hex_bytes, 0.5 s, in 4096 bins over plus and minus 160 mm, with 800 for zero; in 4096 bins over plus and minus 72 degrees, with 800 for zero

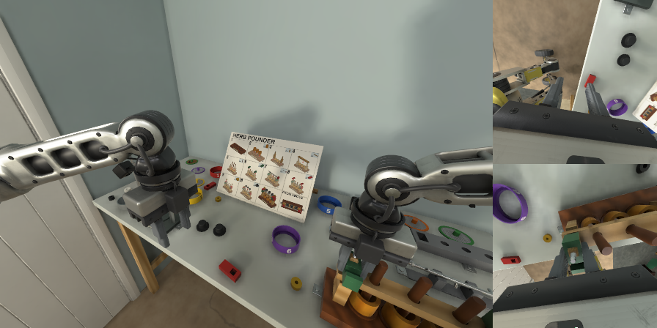R 214 336 208, 0 100 0, 88 0 -48, 25. L -148 276 246, 0 100 0, 51 0 86, 43. Base. Camera 476, 0 44 90, 100 0 0

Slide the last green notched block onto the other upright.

7FF7FB842800800800A1D8008008008008008009B8800800800
